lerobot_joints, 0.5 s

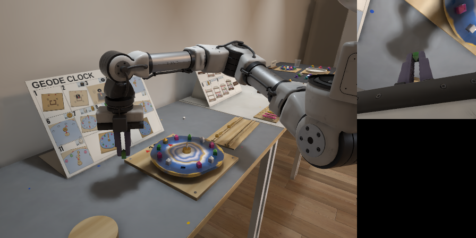R joints 25 104 -85 110 -76 90 -63, 636 242 107, 2 0 -100, -52 -86 -1, 11. Torso joints 600. Base. Camera 127 479 426, 71 -59 -38, -64 -77 1
{"j1.pos": 24.8, "j2.pos": 104.5, "j3.pos": -85.1, "j4.pos": 109.8, "j5.pos": -75.8, "j6.pos": 89.6, "j7.pos": -63.3, "grip.pos": 10, "t1.pos": 600.3, "forward.pos": 0.0, "left.pos": 0.0, "turn_left.pos": 0.0}

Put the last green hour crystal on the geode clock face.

{"j1.pos": 45.4, "j2.pos": 104.7, "j3.pos": -80.7, "j4.pos": 131.5, "j5.pos": -73.3, "j6.pos": 87.5, "j7.pos": -46.4, "grip.pos": 0, "t1.pos": 600.9, "forward.pos": 0.1, "left.pos": -0.2, "turn_left.pos": 0.0}
